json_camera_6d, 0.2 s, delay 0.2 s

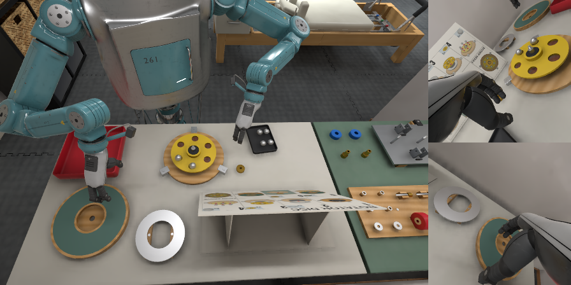R -296 113 638, 0 41 91, -22 89 -40, 86, tips 15 -4 124, 21 98 125, 4 98 125. L 95 -31 805, -3 56 83, 29 -79 55, 33, tips 15 -23 124, 24 -70 126, 6 -71 126. Base. Camera 736, 3 -56 -83
{"right": {"position": [-0.296, 0.113, 0.638], "rotation": [0.976, 0.196, -0.091, -0.216, 0.892, -0.398], "gripper": 0.086, "thumb": [0.015, -0.004, 0.124], "index": [0.021, 0.098, 0.125], "middle": [0.004, 0.098, 0.125]}, "left": {"position": [0.095, -0.031, 0.805], "rotation": [-0.957, -0.257, 0.137, 0.289, -0.785, 0.548], "gripper": 0.033, "thumb": [0.015, -0.023, 0.124], "index": [0.024, -0.070, 0.126], "middle": [0.006, -0.071, 0.126]}, "base": [0.000, 0.000, 0.000]}

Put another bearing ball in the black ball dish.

{"right": {"position": [-0.296, 0.113, 0.638], "rotation": [0.976, 0.195, -0.092, -0.216, 0.892, -0.397], "gripper": 0.086, "thumb": [0.015, -0.004, 0.124], "index": [0.021, 0.098, 0.125], "middle": [0.004, 0.097, 0.125]}, "left": {"position": [-0.004, 0.013, 0.756], "rotation": [-0.716, -0.591, 0.372, 0.697, -0.575, 0.429], "gripper": 0.032, "thumb": [0.015, -0.023, 0.124], "index": [0.024, -0.071, 0.125], "middle": [0.006, -0.070, 0.125]}, "base": [0.000, 0.000, 0.000]}
